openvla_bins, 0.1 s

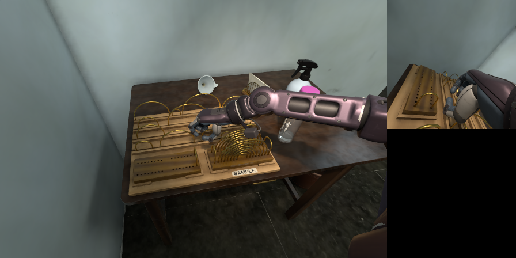R 18 26 529, -34 70 63, -91 -41 -3, 4, tips 15 28 91, 15 51 92, 6 37 62, -9 34 55, -18 33 49. Base. Head -12 46. Camera 1245, 0 -70 -72

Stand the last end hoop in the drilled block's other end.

130 126 130 126 140 137 11 128 128 128 128 128 128 128 128 128 128 128 128 128 128 128 128 128 128 128 128
